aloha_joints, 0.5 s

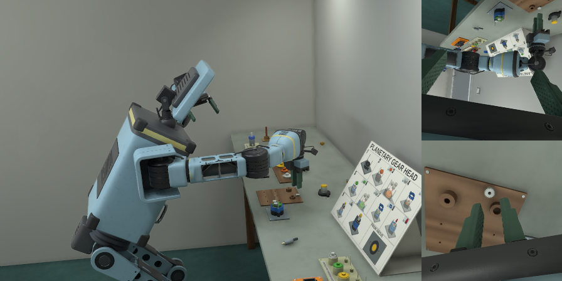R joints 123 13 -88 59 -90 91 28, 644 -94 862, 0 1 -100, 30 -95 -1, 23. L joints 117 58 -26 136 119 -81 13, 325 152 1153, 29 -73 -62, 95 29 12, 110. Torso joints 327. Base. Camera -54 -1865 1645, 18 94 -29, 97 -21 -8
[2.050, 1.013, -0.447, 2.378, 2.070, -1.421, 0.222, 1.00, 2.142, 0.223, -1.544, 1.024, -1.571, 1.589, 0.493, 0.21, 0.327, 0.000, 0.000, 0.000]

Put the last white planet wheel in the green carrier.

[2.048, 1.014, -0.446, 2.378, 2.070, -1.420, 0.221, 1.00, 2.121, 0.189, -1.553, 0.963, -1.583, 1.566, 0.515, 0.21, 0.327, 0.000, 0.000, 0.000]
